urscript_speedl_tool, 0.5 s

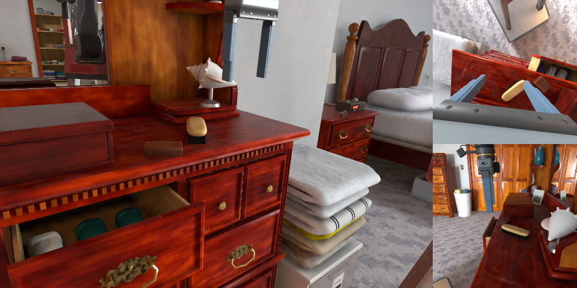R 70 54 685, -3 100 7, -72 3 -69, 111. Camera 1055, 1 32 95, 100 -4 0

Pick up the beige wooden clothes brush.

speedl(in_tool([-0.102, 0.060, 0.075, 0.04, -0.06, 0.69]), a=5)
rq_move(46)
